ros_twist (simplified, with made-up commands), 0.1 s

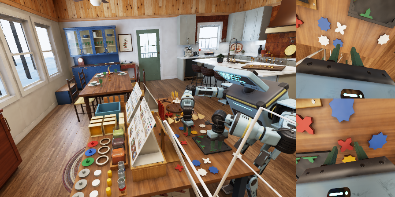R 545 -160 29, -1 -1 -100, 1 -100 1, 52. L 563 193 131, 1 1 -100, -99 13 0, 34. Base. Camera 1159 812 763, -27 -90 -35, -95 31 -6

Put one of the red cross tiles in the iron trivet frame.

right_twist: {linear: {x: 0.000, y: 0.000, z: -0.023}, angular: {x: 0.00, y: 0.00, z: 0.00}}
right_gripper: {position: 0.052}
left_twist: {linear: {x: 0.000, y: 0.000, z: 0.000}, angular: {x: 0.00, y: 0.00, z: 0.00}}
left_gripper: {position: 0.034}
cmd_vel: {linear: {x: 0.000, y: 0.000}, angular: {z: 0.00}}
